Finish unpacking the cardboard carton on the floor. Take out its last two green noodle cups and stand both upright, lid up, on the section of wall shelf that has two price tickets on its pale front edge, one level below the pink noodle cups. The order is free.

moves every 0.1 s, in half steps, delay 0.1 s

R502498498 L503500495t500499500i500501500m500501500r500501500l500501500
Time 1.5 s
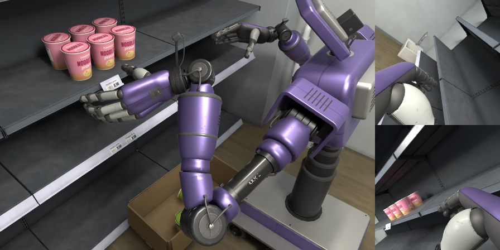C539 R567676646438530428422474557168t526482716i537682718m507683719r478684713l451681680e729745700 L435642482421522558554480582168t526519716i537318718m507317719r478316713l451319680e521701383

L502506502t500491501i500509501m500509500r500509500l500507504
L504516509t500488501i500514501m500512500r500512500l500508504
L502536520t500485501i500514500m500512500r500512500
L500554529502500498500t500487500i500512500m500512500r500512500l501507503
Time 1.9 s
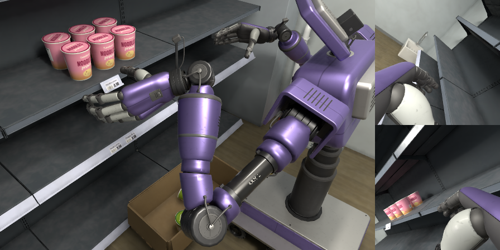C539 R567676646438530428422474557168t526482716i537682718m507683719r478684713l451681680e729745700 L435644483422523558554480582153t527508717i537330720m507327719r478326713l451328685e521703383

L490574539501500494500t500495501i500501500m500502500r500507500l500503501e496496501
L481588552500502490500t500485501i500507501m500506500r500507500l499503501e491488504
L488598556500504484500t500498500i500501500m500501500e485490514
L509602555501504479500t500487500i500508500m500505500e479502525
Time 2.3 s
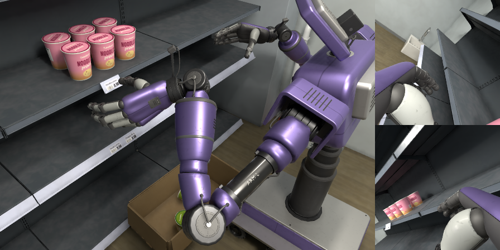C539 R567676646438530428422474557168t526482716i537682718m507683719r478684713l451681680e729745700 L432662493423526558553477582131t527494719i537338720m507335719r478337713l453340690e521704384

L528600551501506475500t500506499i500499499m500503500e477516536
L538600551498508472500i500499500e475528545
L540600548497508470500e475536551
L544600547497510468500e479544554
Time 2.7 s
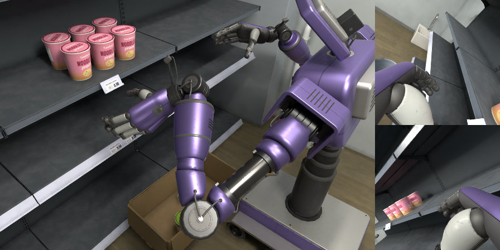C539 R567676646438530428422474557168t526482716i537682718m507683719r478684713l451681680e729745700 L438685505430539559550468580131t526496718i537339719m507338719r478338713l453342690e518707389

L548598547497510468500e484548555
L553596543495510470500e487550552
L554598541493510471500e491550549
L554598541494510473500e496546544
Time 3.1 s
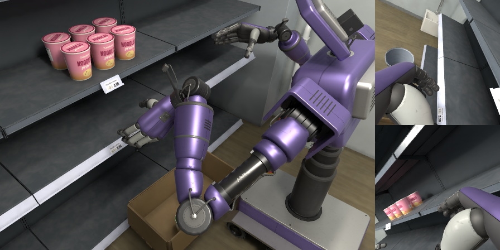C539 R567676646438530428422474557168t526482716i537682718m507683719r478684713l451681680e729744700 L449708515442554561546459579132t526497718i537339720m507339719r478338713l453342690e515716398

L554598541494510473500e494532536
L554600541494512473500e495524530
L551600542492512473500e495528534
L547600543492512473500e497534542
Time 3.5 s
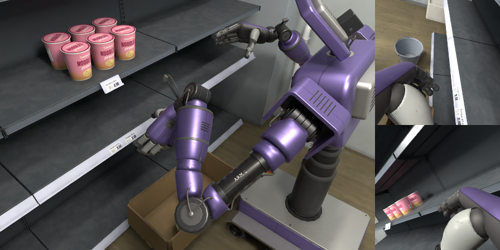C539 R566677646438530428422474557168t526482716i537682718m507683719r478684713l451681680e729745700 L461730525457566562542454578132t526497718i537339720m507339719r478338713l453342690e515723404

L541600544490512474500e496540546
L537606547490514474500
L533606548489514478500
L533604548489514480500
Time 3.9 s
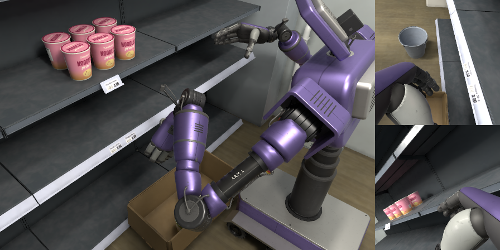C539 R566677646438530428422474557168t526482716i537682718m507683719r478684713l451681680e729745700 L470754535475576559540452578132t526497718i537339720m507339719r478338713l453342690e515731412

L532602550489512480500e504544561
L530604551488512482500e502540563
L531606548488514484500e504540563
L533608546486514485500e508542562
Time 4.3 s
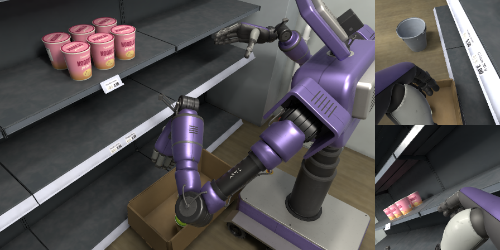C539 R567676646438530428422474557168t526482716i537682718m507683719r478684713l451681680e729744700 L478778545491584553541454579132t527497718i537339720m507339719r478338713l453342690e516740423

L535606543487514487500e510540563
L538606541487514489500e512538561
L547606534488514491500e517538556
L551606527487514495500e520536551
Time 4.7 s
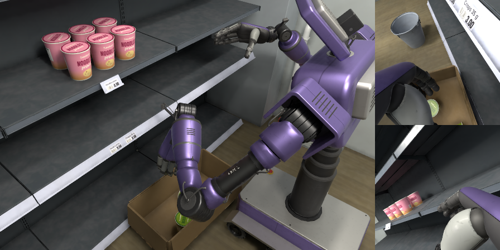C539 R567676646438530428422474557168t526482716i537682718m507683719r478684713l451681680e729745700 L487802554506590544545458579132t527497718i537339720m507339719r478338713l453342690e518748434

L556604522487514497500e521536547
L561606515487512497500e524536544
L559608515487512497500e527536545
L555608518489512498500e530536549
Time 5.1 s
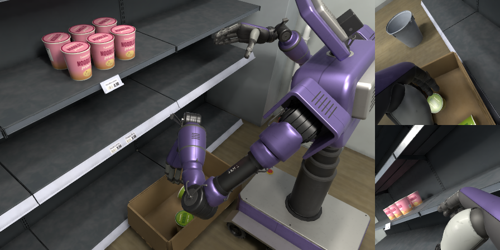C539 R566676646438530428422474557168t526482716i537682718m507683719r478684713l451681680e729745700 L499826558514594532551465578132t527497718i537339720m507339719r478338713l453342690e522755443

L534606531489510498500e524532562
L501602551492508500500e518528580
L478594565496506501500e513520591
L471590564498504500500e515516591
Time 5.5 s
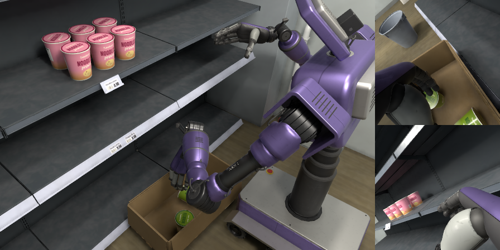C539 R566676646438530428422474557168t526482716i537682718m507683719r478684713l451681680e729744700 L504850567519595523557470576132t527497718i537339720m507339719r478338713l453342690e527761455

L475580551501502504500e517514576
L485572534501500506500e521514557
L496558519e521514536
L500542508
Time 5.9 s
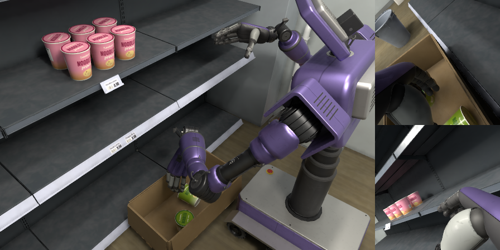C539 R567676646438530428422474557168t526482716i537682718m507683719r478684713l451681680e729745700 L500868576520596520558472576132t527497718i537339720m507339719r478338713l453342690e530764471

L500524502
hold
hold
hold
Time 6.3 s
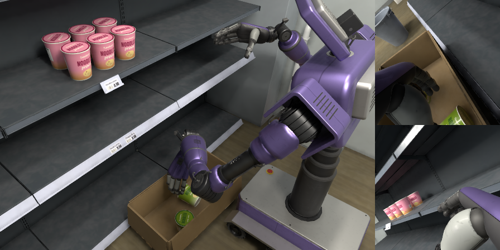C539 R566676646438530428422474557168t526482716i537682718m507683719r478684713l451681680e729745700 L500873577518596521559472576133t527497718i537339720m507339719r478338713l453342690e532766473

L500498498
hold
L500496498
hold
hold
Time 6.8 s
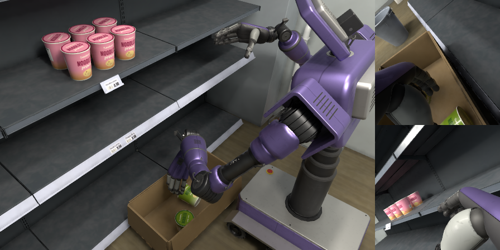C539 R567676646438530428422474557168t526482716i537682718m507683719r478684713l451681680e729745700 L500873577518596522559472576133t527497718i537339720m507339719r478338713l453342690e532766472

hold
L507522505
L516548507
L523576509
L523586511e535518547
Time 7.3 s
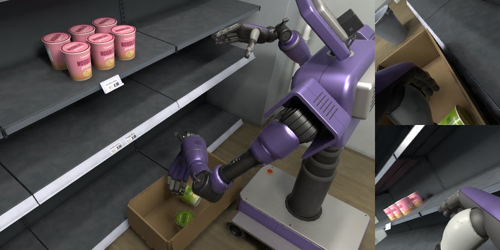C539 R567676646438530428422474557168t526482716i537682718m507683719r478684713l451681680e729745700 L501878578519596521559472576133t527497718i537339720m507339719r478338713l453342690e534767474

L524592515e537516553
L520592514503500503500e540516559
L519588512e543514562
L515578513e542512566
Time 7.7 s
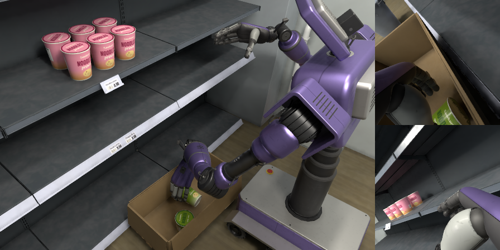C539 R566676646438530428422474557168t526482716i537682718m507683719r478684713l451681680e729744700 L506898581520596522559471576132t527497718i537339720m507339719r478338713l453342690e541770483

L513564511e537508563
L510552508e534504560
L507536505e528502551
L507524503e522500542
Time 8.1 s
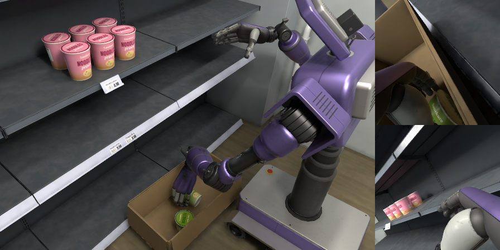C539 R566676646438530428422474557168t526482716i537682718m507683719r478684713l451681680e729744700 L508914584520595522559470575132t527497718i537339720m507339719r478338713l453342690e548772494

hold
L502500498
hold
hold
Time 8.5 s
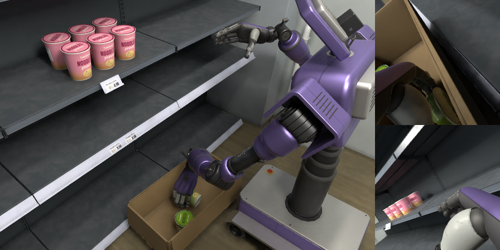C539 R567676646438530428422474557168t526482716i537682718m507683719r478684713l451681680e729745700 L509917585518596522559471575133t527497718i537339720m507339719r478338713l453342690e549772496

Lt500495500i500503500m500504500r500504500l499505501
Li500504500m500505500r500505500l499506501
Lt500494500i500504500m500505500r500505500l499503500
Lt500495500i500504500m500505500r500505500l499497498
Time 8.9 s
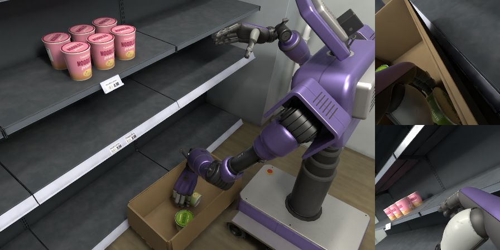C539 R567676646438530428422474557168t526482716i537682718m507683719r478684713l451681680e729745700 L509917585518596522559471576126t527494718i537341720m507342719r478341713l453351693e550773496

Lt500495500i500504500m500505500r500505500l498494497
Lt500495500i500504500m500505500r500505500
Lt500495500i500504500m500505500r500505500l499491497
Lt500495500i500504500m500505500r500505500
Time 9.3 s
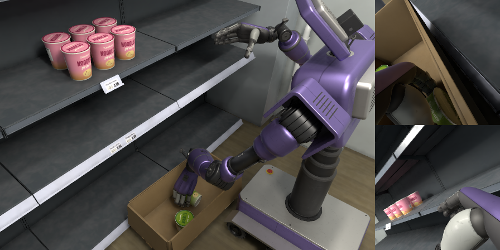C539 R567676646438530428422474557168t526482716i537682718m507683719r478684713l451681680e729745700 L509917585518596522559471576115t527488718i537346720m507348719r478347713l452349692e550773496

Lt499495500i500504500m500505500r500505500l500496500
Lt500495500i500504500m500505500r500505500
Lt500501500i500499500m500505500r500505500
Lt500499500i501500500m499500500r500503500
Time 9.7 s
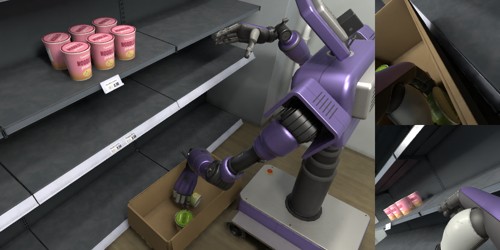C539 R567676646438530428422474557168t526482716i537682718m507683719r478684713l451681680e729745700 L509917585518596522559471576106t526484718i537350720m507353719r478353713l452342690e550773496

Lt500495500i500502500
Lt500490500i500504500m500500499
Lt500490500i500504500m501502500
L500486498i500505500m501504500r500501500
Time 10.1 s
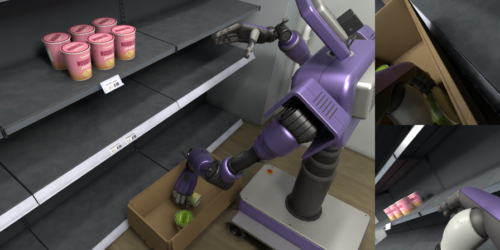C539 R567676646438530428422474557168t526482716i537682718m507683719r478684713l451681680e729745700 L509917585518596522559471576104t526482718i537350720m507353719r478356713l452343691e550773496

L497474495i500506500
L494458491t500492500
L491446490r500501500
L491434490
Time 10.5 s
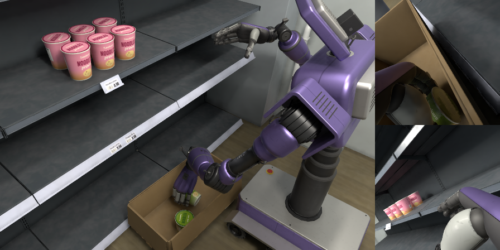C539 R566676646438530428422474557168t526482716i537682718m507683719r478684713l451681680e729745700 L508911583517596522559472576103t526482718i537351720m507354720r478357713l452343691e548773492

L489424488e470488476
L486412485e465482471
L484400483e462480468
L485390479e461478464
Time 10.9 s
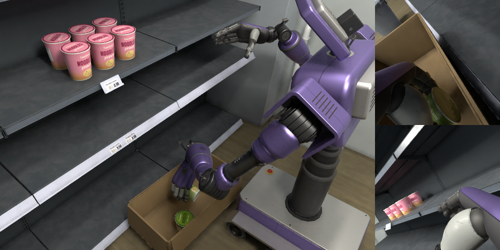C539 R566676646438529427422474557168t526482716i537682718m507683719r478684713l451681680e729745700 L505894580516596523559472576103t526481718i537351720m507354720r478357713l452343691e541771481

L488384474500502492500e460478460
L498384464504502489500e461476445
L512388452507502484500e466476434
L521396440508504480500e474476420
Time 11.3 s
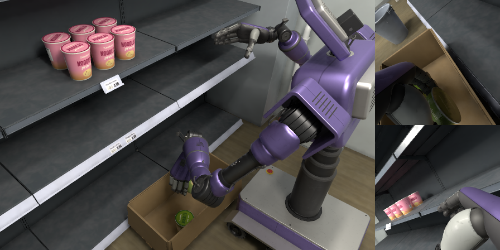C539 R566676646438529427422474557168t526482716i537682718m507683719r478684713l451681680e729745700 L504869573519595525558469575103t526481718i537351720m507354720r478357713l452343691e533766467

L524400435511504477500e476474413
L513398440517506476500e474466405
L498392445522508472500e472458406
L478388456524508472500e472450412
